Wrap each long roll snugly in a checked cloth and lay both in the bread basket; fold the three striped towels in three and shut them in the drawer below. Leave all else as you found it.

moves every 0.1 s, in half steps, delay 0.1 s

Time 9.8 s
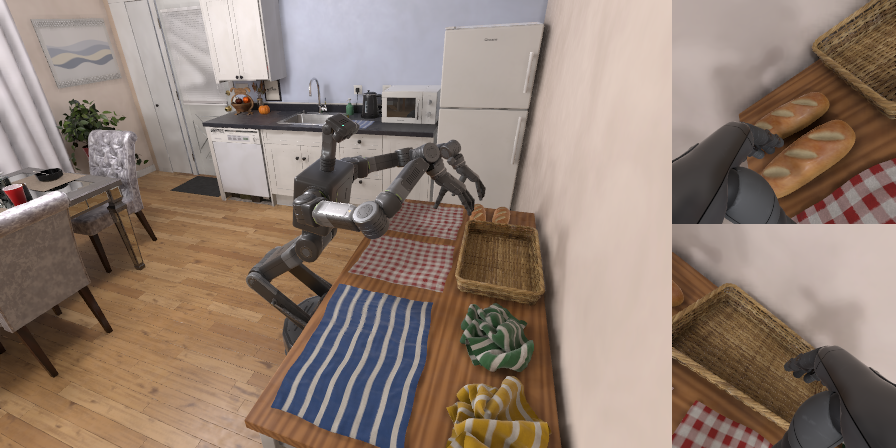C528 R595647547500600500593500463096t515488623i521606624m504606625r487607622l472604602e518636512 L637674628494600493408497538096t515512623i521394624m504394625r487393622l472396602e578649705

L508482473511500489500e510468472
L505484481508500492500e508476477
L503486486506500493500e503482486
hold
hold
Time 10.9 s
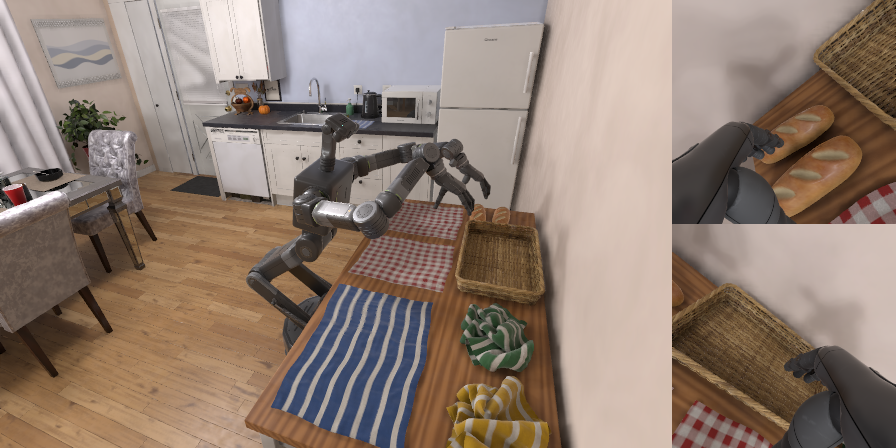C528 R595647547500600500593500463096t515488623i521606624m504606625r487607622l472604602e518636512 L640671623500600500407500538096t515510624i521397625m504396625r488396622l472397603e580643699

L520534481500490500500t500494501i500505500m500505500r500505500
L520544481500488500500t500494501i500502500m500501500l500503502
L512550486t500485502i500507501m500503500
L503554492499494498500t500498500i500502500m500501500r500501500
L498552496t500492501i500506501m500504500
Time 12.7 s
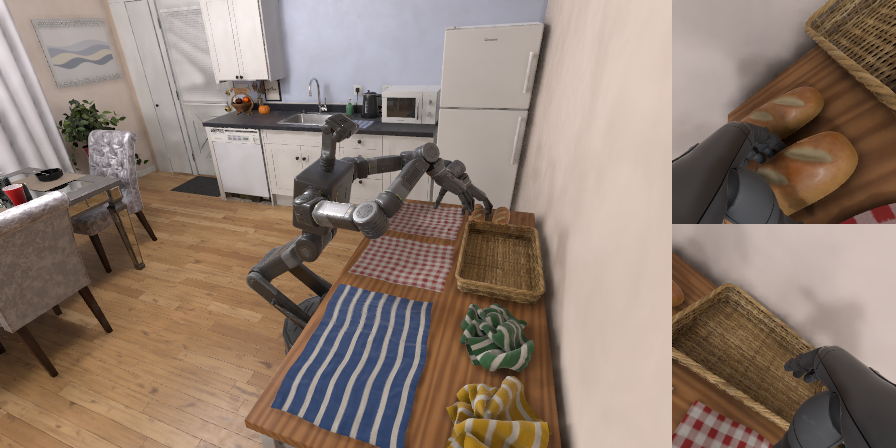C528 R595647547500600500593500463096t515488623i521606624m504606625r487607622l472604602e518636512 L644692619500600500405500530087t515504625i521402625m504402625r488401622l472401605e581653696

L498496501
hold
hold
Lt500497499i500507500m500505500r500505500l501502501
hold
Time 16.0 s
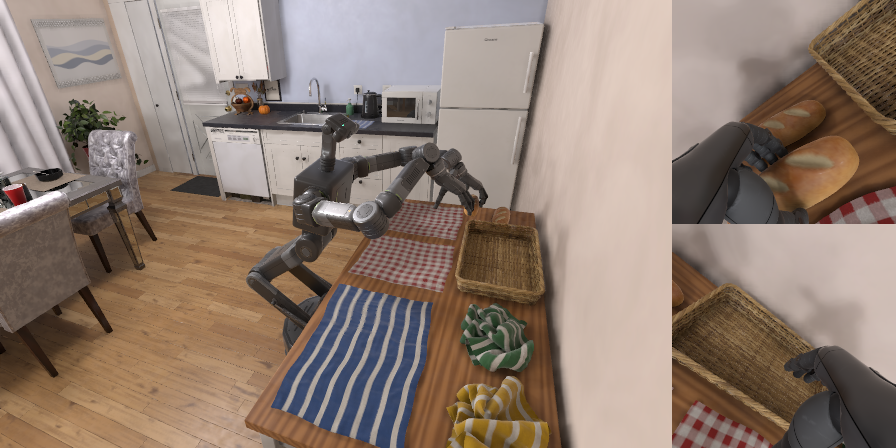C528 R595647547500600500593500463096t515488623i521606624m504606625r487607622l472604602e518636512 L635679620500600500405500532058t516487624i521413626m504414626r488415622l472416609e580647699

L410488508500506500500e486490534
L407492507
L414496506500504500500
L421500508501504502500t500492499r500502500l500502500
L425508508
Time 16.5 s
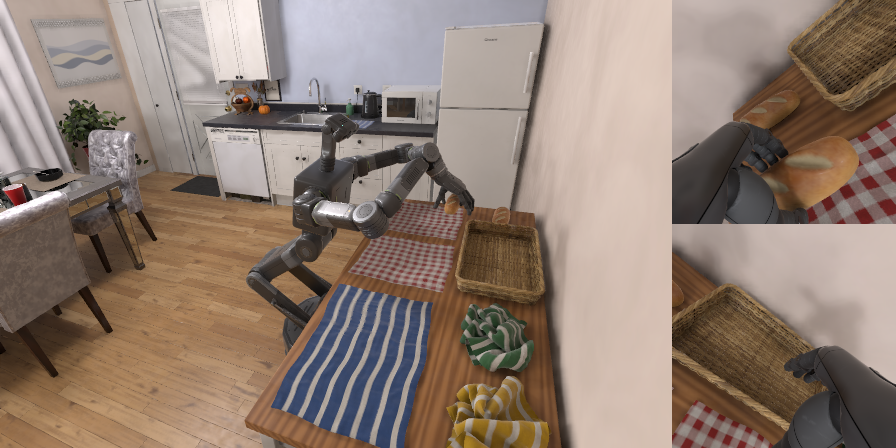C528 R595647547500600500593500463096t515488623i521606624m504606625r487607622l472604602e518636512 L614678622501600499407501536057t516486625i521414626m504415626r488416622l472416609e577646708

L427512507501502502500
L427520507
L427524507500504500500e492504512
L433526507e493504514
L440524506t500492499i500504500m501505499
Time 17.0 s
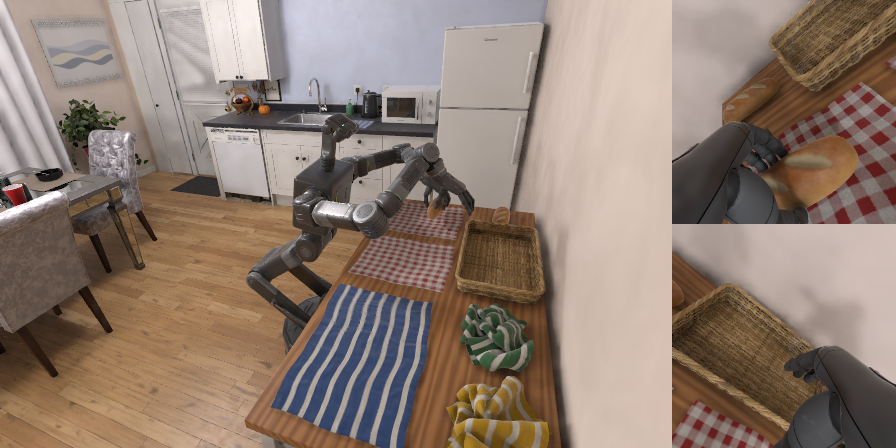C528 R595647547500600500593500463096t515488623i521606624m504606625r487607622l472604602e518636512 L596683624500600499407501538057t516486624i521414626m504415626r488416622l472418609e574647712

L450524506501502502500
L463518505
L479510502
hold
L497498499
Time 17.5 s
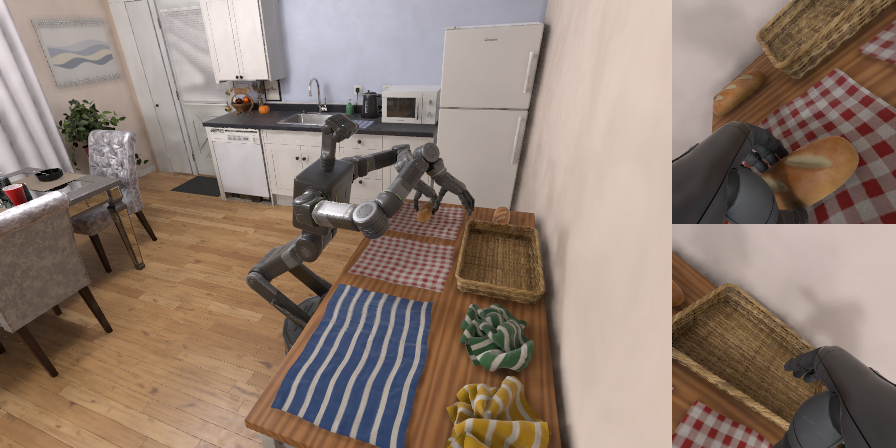C528 R595647547500600500593500463096t515488623i521606624m504606625r487607622l472604602e518636512 L589688624500600500408500539056t516486624i521415626m504415625r488416622l472418609e574649713

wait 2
L496504495500496500500
L493514490500492500500
L493520488502490499500
L493518488501492497500
L495510493499494498500
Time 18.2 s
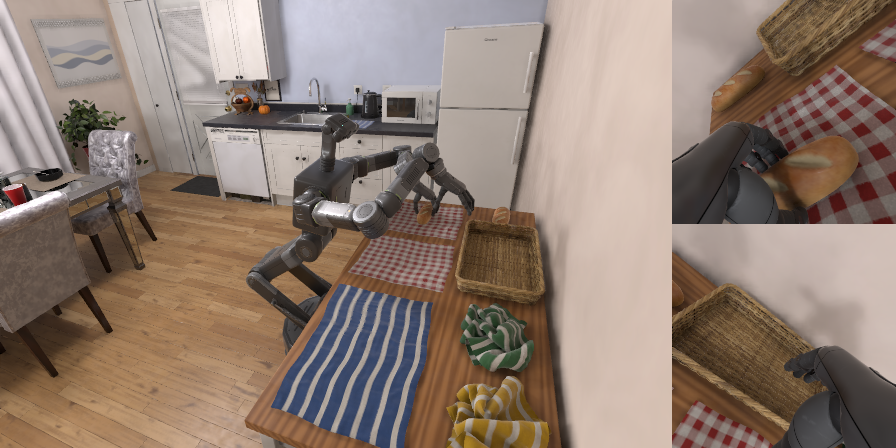C528 R595647547500600500593500463096t515488623i521606624m504606625r487607622l472604602e518636512 L588691623500600500406500534056t516486624i521415626m504415625r488416622l472418609e576651709

hold
hold
Lt499494499i500502500
L497498499t500498500i500501500m500501500
Lt500501500i500499500m500499500r500499500l500499500
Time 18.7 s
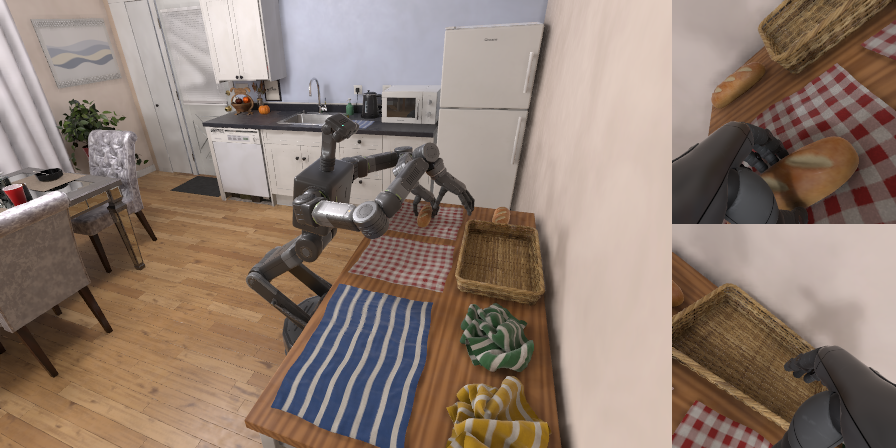C528 R595647547500600500593500463096t515488623i521606624m504606625r487607622l472604602e518636512 L588692622500600500405500532056t516486624i521415626m504415625r488416622l472418609e576651709

Lt500501500i500498500m500498500r500498500l500498500
Lt500502500i500497500m500498500r500497500l500497500
Lt500503500i500497500m500497500r500497500l500497500
Lt500508500i500495500m500494500r500494500l500494500
Lt500516500i500490500m500490500r500490500l500488497
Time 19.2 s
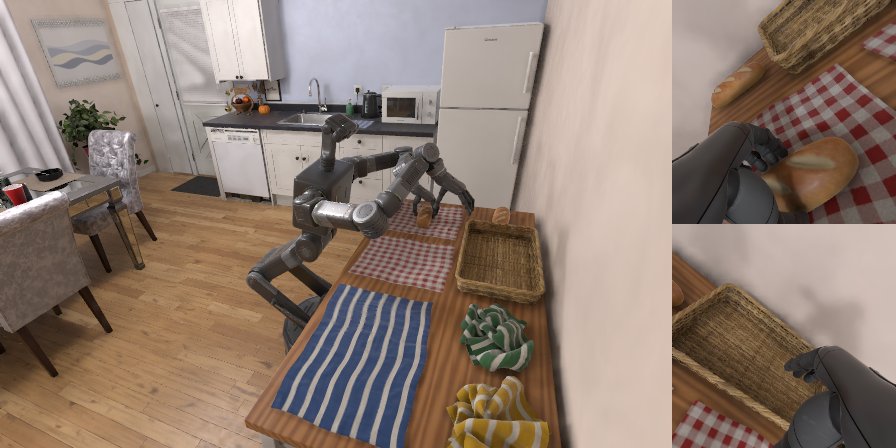C528 R595647547500600500593500463096t515488623i521606624m504606625r487607622l472604602e518636512 L588692622500600500405500532065t516490624i521410626m504411625r488412622l472413609e576651709

Lt500518500i500489500m500486500r500486500l500487495
Li500492500m500489500l500490495
Li500495500m500495500r500493500
Lt499501500i500498500
Lr500499500
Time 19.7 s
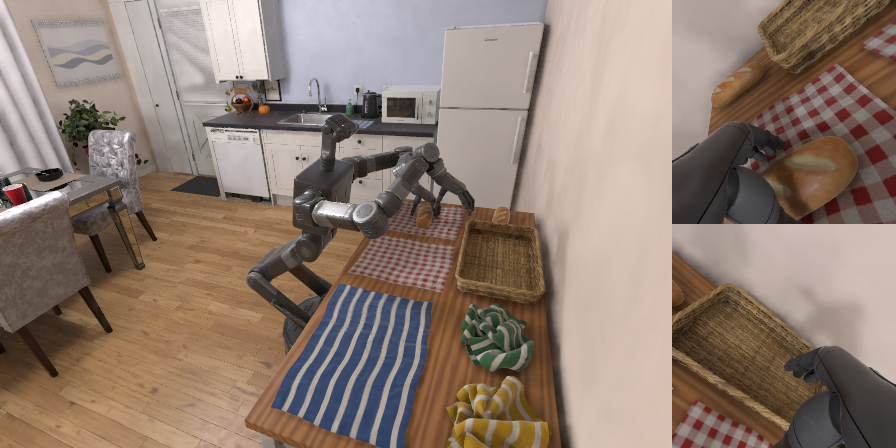C528 R595647547500600500593500463096t515488623i521606624m504606625r487607622l472604602e518636512 L588692622500600500405500532096t515509624i521398625m504398626r487397622l472399603e576651709

hold
hold
L498472501
L500446500
L501432497
L507436497501502502500e501468493
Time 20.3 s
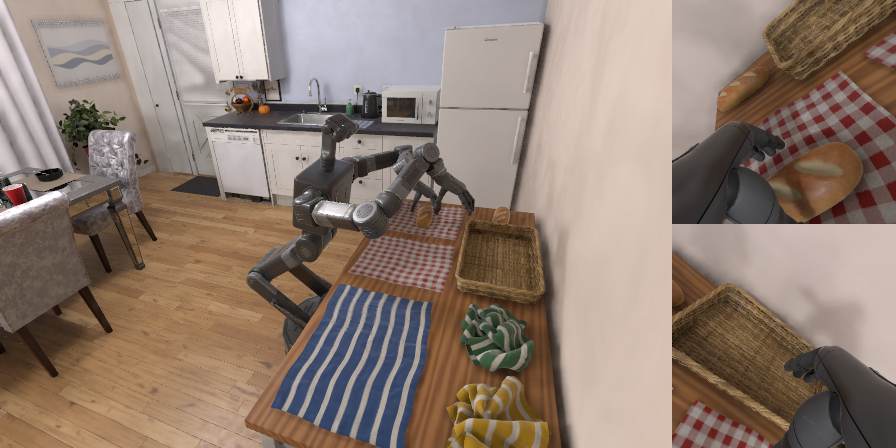C528 R595647547500600500593500463096t515488623i521606624m504606625r487607622l472604602e518636512 L588684622500600500405500532095t515508624i521398625m504398626r487397622l472399603e577647708

L528448495501504502500e499472494
L549460492502504499500
L574472490500504500500
L592476487499504498500
L605482486499506498500
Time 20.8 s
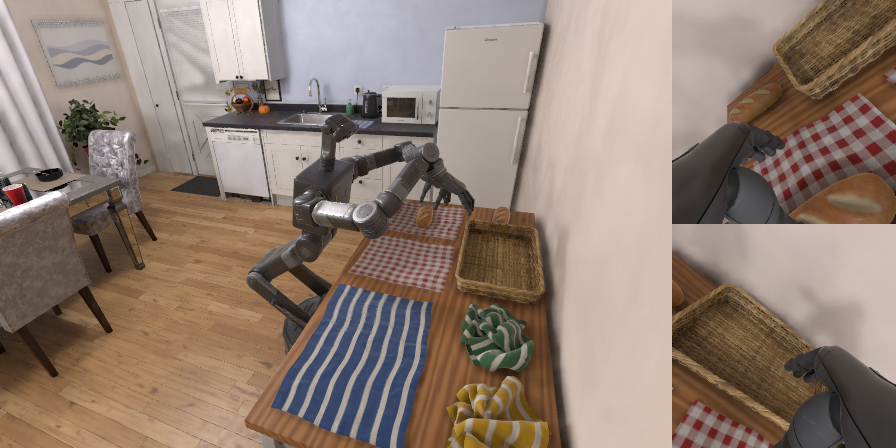C528 R595647547500600500593500463096t515488623i521606624m504606625r487607622l472604602e518636512 L602675620499600500406499535095t515508624i521398625m504398626r488397622l472399603e577644706

L609484486499506498500
L607488485500504500500e512498471
L600492485499504498500e513494464
L594496486499504498500
L588500486499504498500
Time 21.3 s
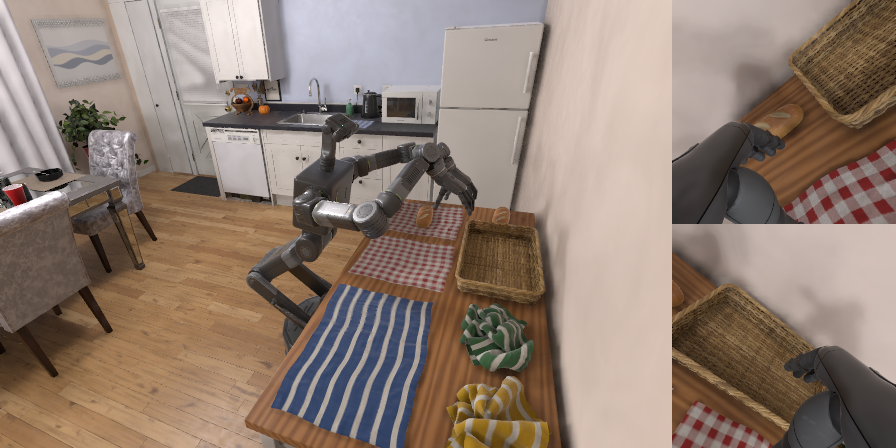C528 R595647547500600500593500463096t515488623i521606624m504606625r487607622l472604602e518636512 L628672617499600500408499539095t515508624i521398625m504398626r487397622l472399603e580644699

L587502485499504498500
L587504485501504497500
L589508484501504497500
L586508483499504498500
L580510483499504498500
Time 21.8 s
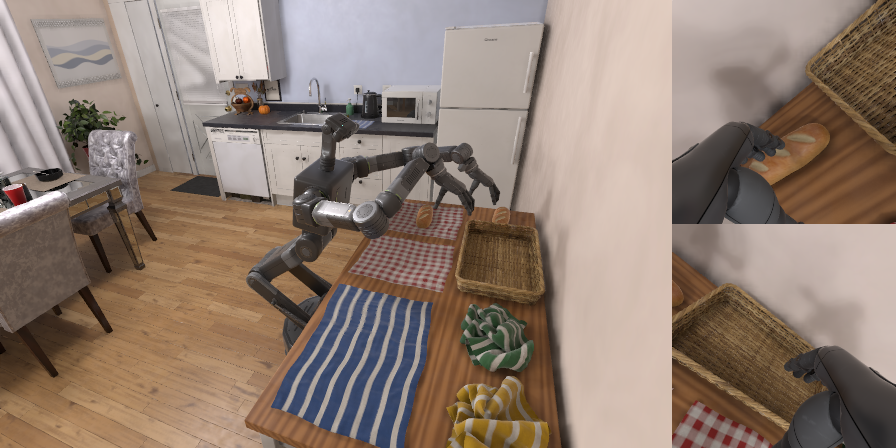C528 R595647547500600500593500463096t515488623i521606624m504606625r487607622l472604602e518636512 L651674613499600500410499543095t515508624i521398625m504398626r487397622l472399603e584645685

L572510485499504498500
L558512488
L543510493501502497500
L522506495
L507500497
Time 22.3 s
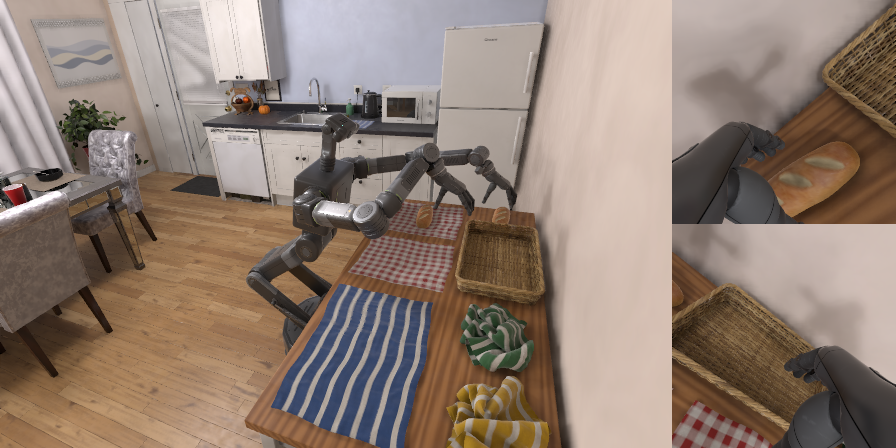C528 R595647547500600500593500463096t515488623i521606624m504606625r487607622l472604602e518636512 L664677611499600501411499545095t515508624i521398625m504398626r487397622l472399603e585645672

hold
hold
hold
L496498502
R497500503502500499500
R497502508506498499500
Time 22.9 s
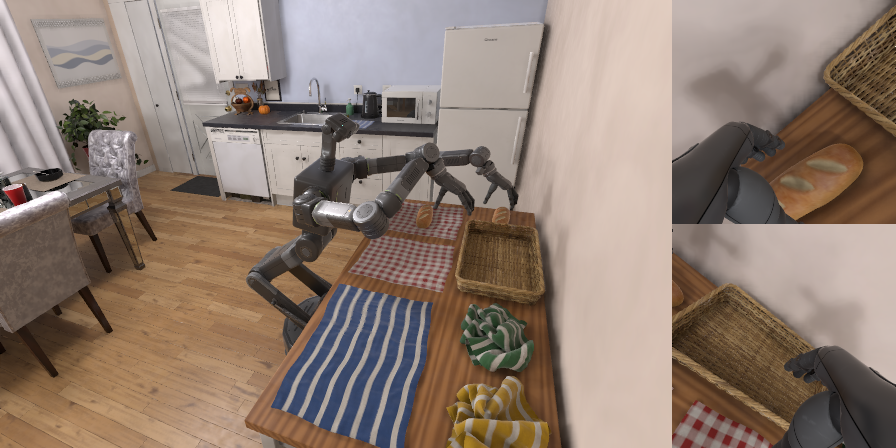C528 R595647547500600500593500463096t515488623i521606624m504606625r487607622l472604602e518636512 L665677610500600500411500545095t515508624i521398625m504398626r487397622l472399603e585645672

R499506513511498500500
R499508518514496503500e499504498
R498510525519496503500e499500498
R495510530525496502500e495506493 Le499494498
R496512536529496503500e498512494
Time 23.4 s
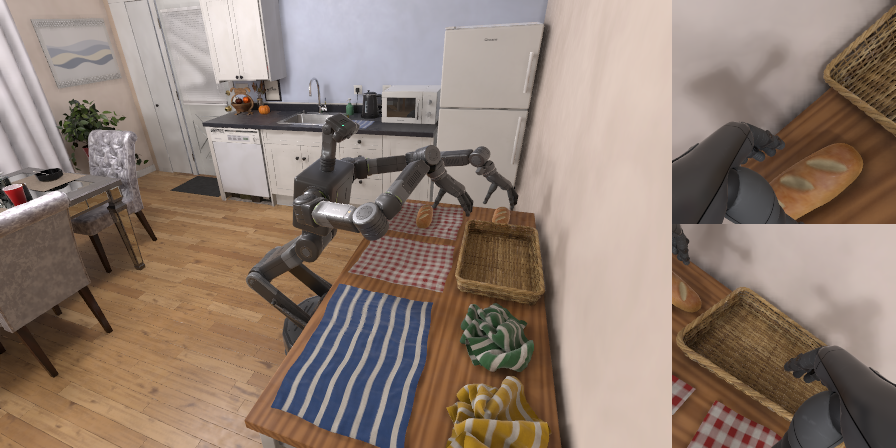C528 R595650553498599514594507466096t515488623i521606624m504606625r487607622l472604602e518637511 L665677610500600500411500545095t515508624i521398625m504398626r488397622l472399603e585645672

R494512542534494503500e498512494
R493512549539494505500e494514492
R490506552546496506500e494514492
R487502556551498508500e491516489
R486494558557500511500e491516489
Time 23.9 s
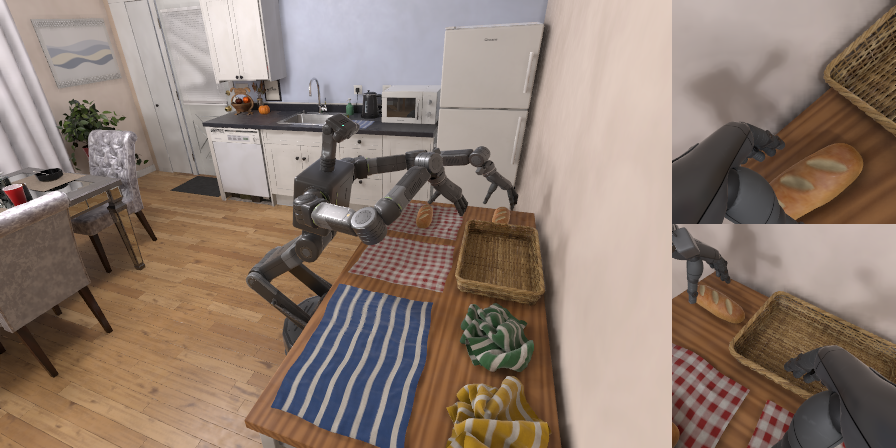C528 R593652566492588547594522475096t515488623i521606624m504606625r487607622l472604602e516640508 L665677610500600500411500545095t515508624i521398625m504398626r487397622l472399603e585644672

R484488559560502513500e491518489
R484476559565504516500e491520489
R484464555569506518500e492520491
R484456548573508523500e488522488
R488444538576512526500e486522487
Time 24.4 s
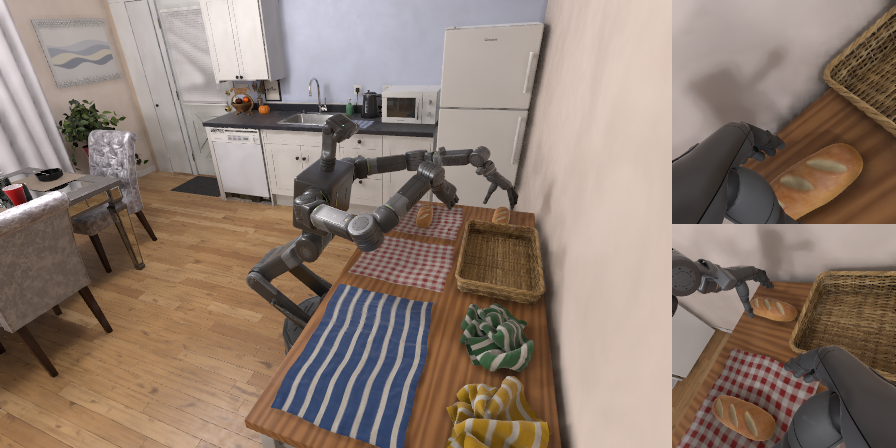C528 R589644582485547587588546491096t515488623i521606624m504606625r487607622l472604602e513645505 L665677610500600500411500545095t515508624i521398625m504398626r487397622l472399603e585644672

R493438525581514531500e486524487
R499426513585516536500e486524488
R507424495587518541500e486524488
R515422478589518545500e484524487
R525426457590520548500e481524486
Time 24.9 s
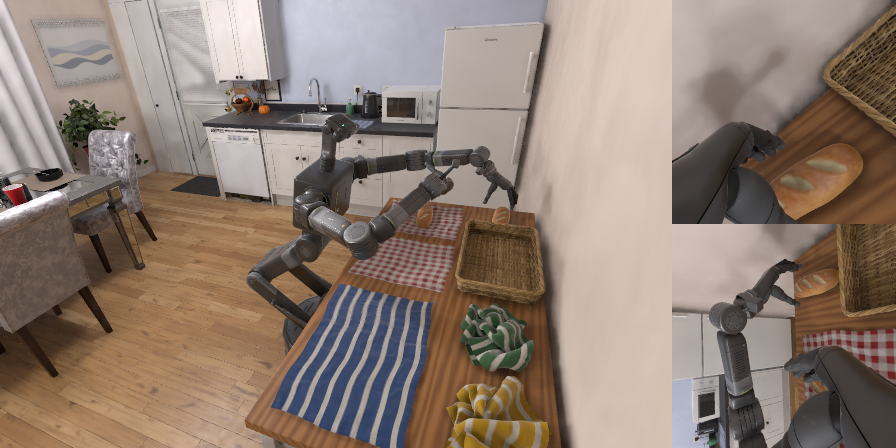C528 R591624584496473596570568522096t515488623i521606624m504606625r487607622l472604602e508650502 L665677610500600500411500545095t515508624i521398625m504398626r487397622l472399603e585644672

R536432437592522552500e481524486
R543442418594522558500e479524487
R548454403592522558500e479522487
R546464389590522557500e474512485
R543476382586522554500e471508484
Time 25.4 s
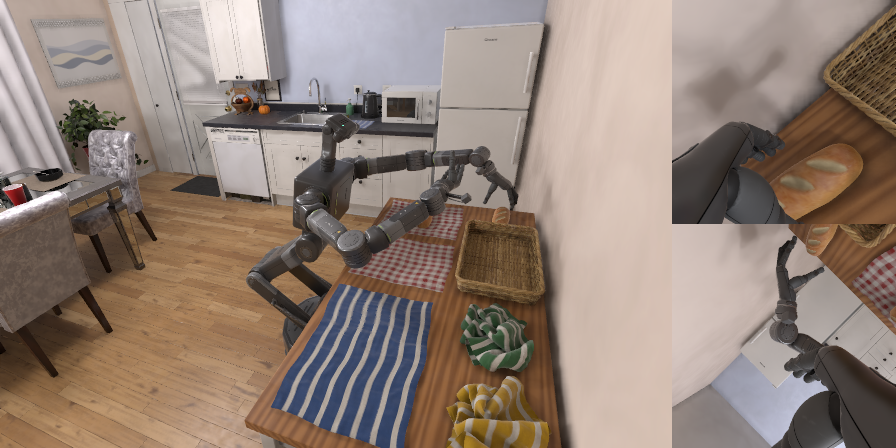C528 R604609561539421548545561565096t515488623i521606624m504606625r487607622l472604602e502655498 L665677610500600500411500545095t515508624i521398625m504398626r487397622l472399603e585644672

R534482377583522552500e467502484
R524490377578522549500e464494483
R514498381576520550500e462488482
R508512386573520549500e464486483
R502528393571518550500
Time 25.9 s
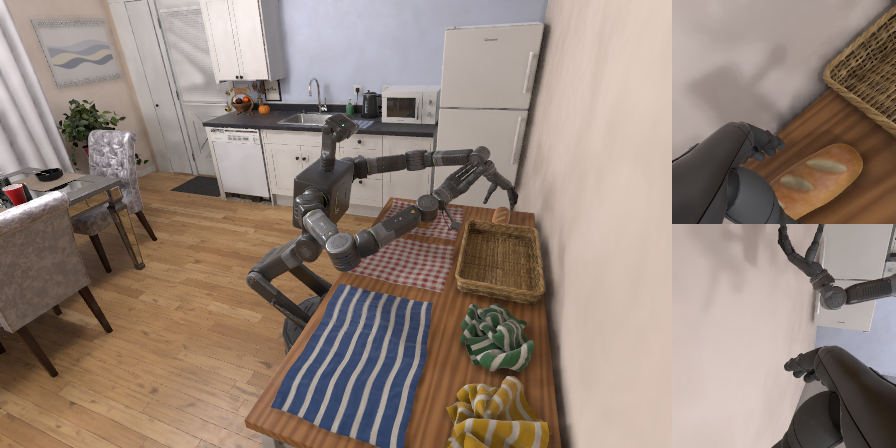C528 R612608528575436485539526588096t515488623i521606624m504606625r487607622l472604602e493653493 L665677610500600501411500545095t515508624i521398625m504398626r487397622l472399603e585644672

R494544405570516553500
R485554419570514553500e464486487
R476564434568512553500e462490488
R467570449564508553500e463490490
R460572463562506554500
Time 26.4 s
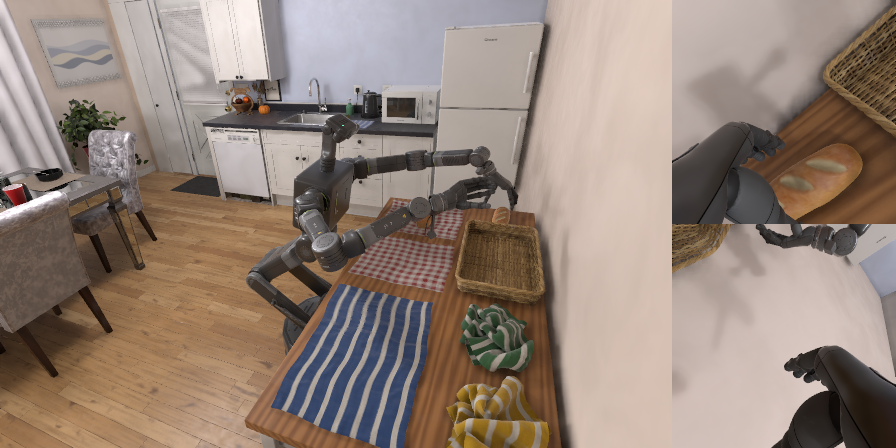C528 R609625507589494454546492589096t515488623i521606624m504606625r487607622l472604602e483650489 L665677610500600500411500545095t515508624i521398625m504398626r487397622l472399603e585644672

R453574477561504552500
R444572485560506553500
R431570482557508556500
R419564469550510557500
R413554454542512554500
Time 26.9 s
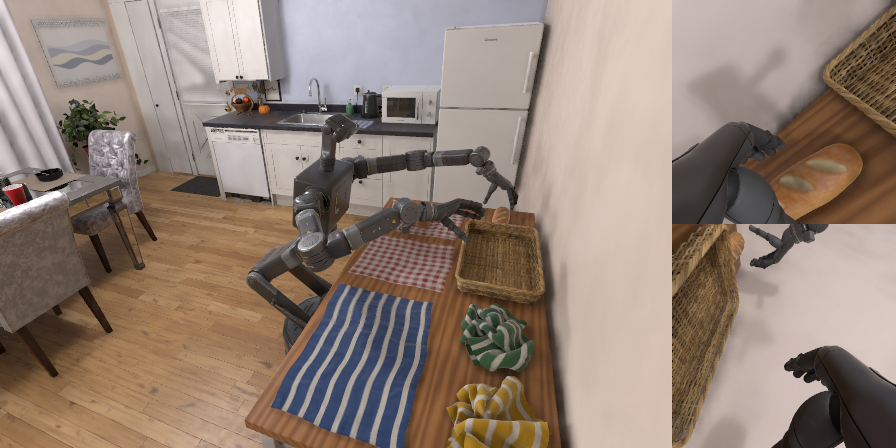C528 R593646500573556461559475577096t515488623i521606624m504606625r487607622l472604602e472648487 L665677610500600501411500545095t515508624i521398625m504398626r487397622l472399603e585644672

R413542444534514549500
R412532437526516545500
R413526439520516542500
R414520446518516536500
R417516453516514532500
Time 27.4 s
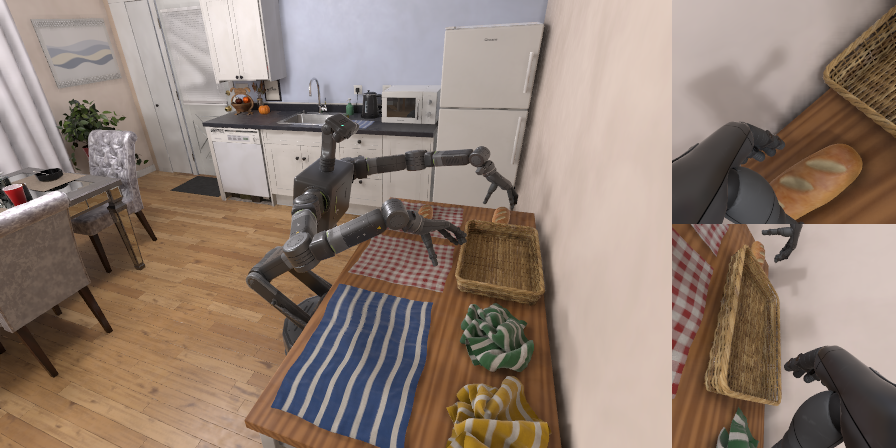C528 R570656486542586470576484563096t515488623i521606624m504606625r487607622l472604602e462647487 L664677610500600501411500545095t515508624i521398625m504398626r487397622l472399603e585644672

R420510460515510530500
R426506469514508527500
R431504475512508523500
R438504481513508521500
R445502484512506519500
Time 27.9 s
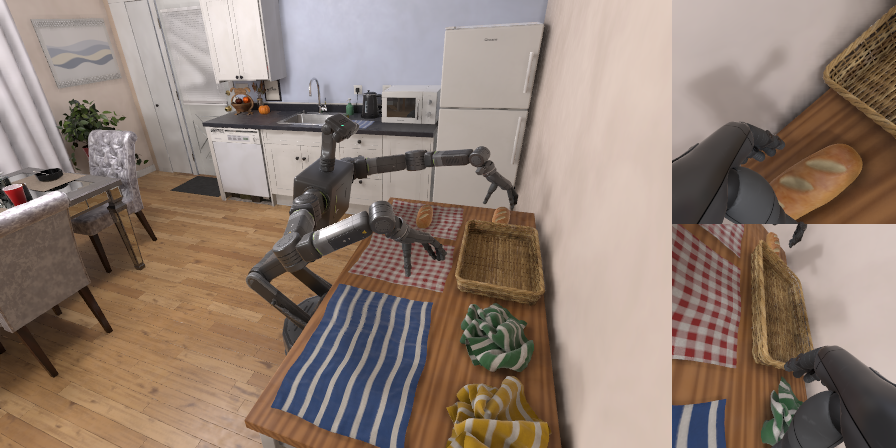C528 R551659478520596479583495556096t515488623i521606624m504606625r487607622l472604602e455647487 L664677610500600501411500545095t515508624i521398625m504398626r487397622l472399603e585644672

R451500488509504516500
R460498493507502512500
R468498496507502510500
R477498497
R487496499502500504500
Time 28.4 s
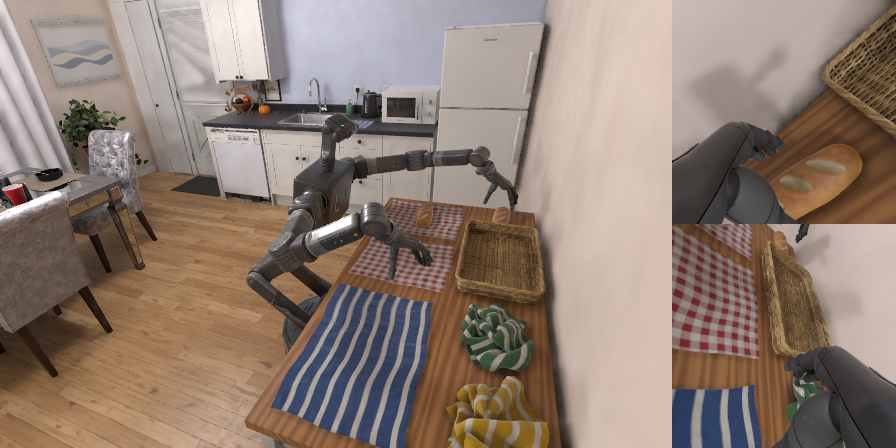C528 R542660476510598485584499554096t515488623i521606624m504606625r487607622l472604602e453647487 L664677610500600501411500545095t515508624i521398625m504398626r487397622l472399603e585644672

R494496502501500502500
hold
R499498503
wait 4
R498494505
hold
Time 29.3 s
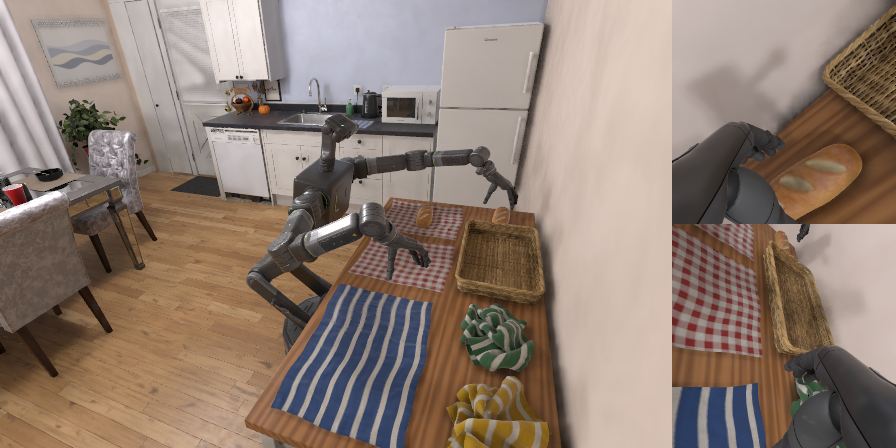C528 R541660476509599486584500554096t515488623i521606624m504606625r487607622l472604602e453646487 L664677610500600501411500545095t515508624i521398625m504398626r487397622l472399603e585644672

hold
hold
L503518501498502501500t500498500i500501500m500502500r500502500l501504503
L508538499t500495500i500504500m500504500r500504500
L508552499500502500500t500495500i500505500m500504500r500504500
L504550500i500504500m500504500r500504500l500501500
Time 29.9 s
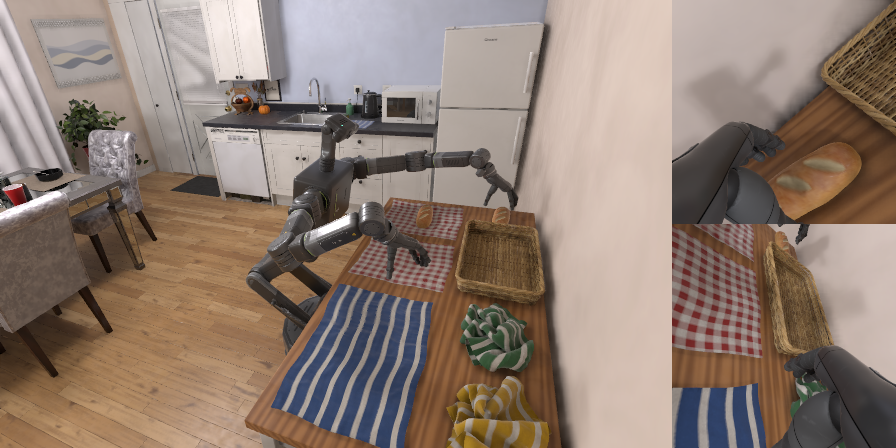C528 R541659476509598486584500554096t515488623i521606624m504606625r487607622l472604602e453646487 L666682610500600500411500546089t515505624i521401626m504401626r488400622l472402606e585647671

L501550502500502500500t500496501m500501500l500501500
L499546503t500499500i500501500m500501500l500499500
L499530503t500497500i500501500l500500501
Lt500493501i500503501m500502500r500505500l500503502
L499500503t500501500i500501500m500501500r500501500l500501501
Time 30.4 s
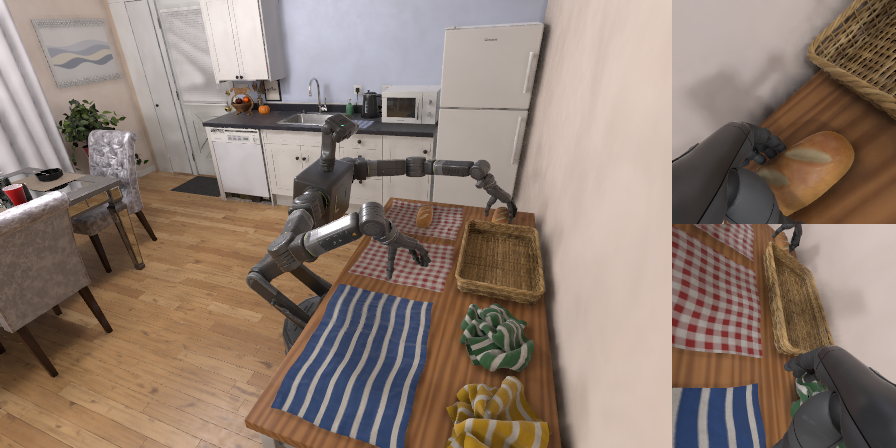C528 R541659476509599486584500554096t515488623i521606624m504606625r487607622l472604602e453646487 L666692609500600500412499547082t515500625i521404626m504403625r488403622l472402606e585652671

hold
Lt500505499i500499499r500498500
hold
hold
L500498504
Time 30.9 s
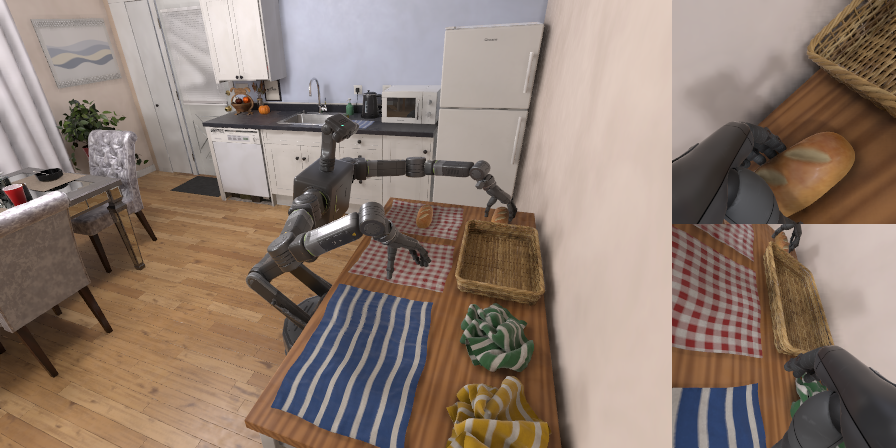C528 R541659476509599486584500554096t515488623i521606624m504606625r487607622l472604602e453646487 L666692609500600500412499547083t515502624i521404625m504404625r488404622l472405607e585652671

hold
hold
hold
Lt500495500i500506500m500505500r500504500l500505502
hold
Lt500495500i500506500r500505500l500505502
